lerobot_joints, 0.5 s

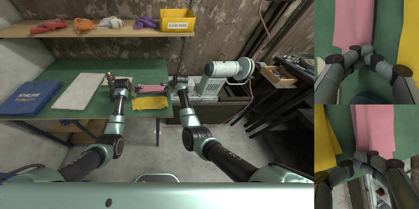R joints 38 -13 66 1 -72 5, 720 -70 813, 51 25 -82, 86 -7 51, 0, tips 0 -15 142, 12 -10 141, -12 -3 143. L joints 32 -6 77 3 -73 2, 709 156 807, 57 -15 -80, -82 -5 -57, 0, tips 0 2 144, 12 2 146, -12 -8 144. Torso joints 631. Base. Head 0 52. Camera 130 0 1385, 62 0 -79, 0 -100 0
{"right_j1.pos": 38.4, "right_j2.pos": -13.3, "right_j3.pos": 66.2, "right_j4.pos": 1.2, "right_j5.pos": -72.4, "right_j6.pos": 5.3, "right_grip.pos": 0, "right_thumb_x.pos": 0.0, "right_thumb_y.pos": -15.5, "right_thumb_z.pos": 142.1, "right_index_x.pos": 11.5, "right_index_y.pos": -10.1, "right_index_z.pos": 141.3, "right_middle_x.pos": -11.5, "right_middle_y.pos": -3.4, "right_middle_z.pos": 142.8, "left_j1.pos": 31.8, "left_j2.pos": -6.3, "left_j3.pos": 76.7, "left_j4.pos": 2.5, "left_j5.pos": -72.9, "left_j6.pos": 1.6, "left_grip.pos": 0, "left_thumb_x.pos": 0.0, "left_thumb_y.pos": 1.8, "left_thumb_z.pos": 143.9, "left_index_x.pos": 11.5, "left_index_y.pos": 1.5, "left_index_z.pos": 145.7, "left_middle_x.pos": -11.5, "left_middle_y.pos": -7.9, "left_middle_z.pos": 144.2, "t1.pos": 630.6, "forward.pos": 0.0, "left.pos": 0.0, "turn_left.pos": 0.0, "pan.pos": 0.1, "tilt.pos": 51.6}

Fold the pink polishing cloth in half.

{"right_j1.pos": 38.6, "right_j2.pos": -13.4, "right_j3.pos": 66.8, "right_j4.pos": 1.0, "right_j5.pos": -73.2, "right_j6.pos": 5.4, "right_grip.pos": 22, "right_thumb_x.pos": 0.0, "right_thumb_y.pos": -27.1, "right_thumb_z.pos": 145.2, "right_index_x.pos": 11.5, "right_index_y.pos": 21.7, "right_index_z.pos": 146.6, "right_middle_x.pos": -11.5, "right_middle_y.pos": 24.0, "right_middle_z.pos": 146.7, "left_j1.pos": 32.0, "left_j2.pos": -6.3, "left_j3.pos": 77.4, "left_j4.pos": 2.5, "left_j5.pos": -73.8, "left_j6.pos": 1.7, "left_grip.pos": 20, "left_thumb_x.pos": 0.0, "left_thumb_y.pos": 24.7, "left_thumb_z.pos": 145.3, "left_index_x.pos": 11.5, "left_index_y.pos": -22.2, "left_index_z.pos": 146.3, "left_middle_x.pos": -11.5, "left_middle_y.pos": -26.1, "left_middle_z.pos": 146.8, "t1.pos": 630.6, "forward.pos": 0.1, "left.pos": 0.0, "turn_left.pos": 0.0, "pan.pos": 0.1, "tilt.pos": 51.6}
